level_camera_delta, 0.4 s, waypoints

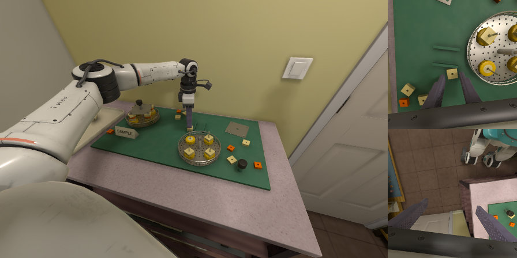R 428 169 39, 0 100 0, -85 0 52, 128. L -22 389 533, 0 100 0, -1 0 -100, 38. Base. Head 32 39. Camera 431, 0 63 78, 100 0 0

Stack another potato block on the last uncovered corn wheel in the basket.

R500500500 L500530500500500500504 B500500500
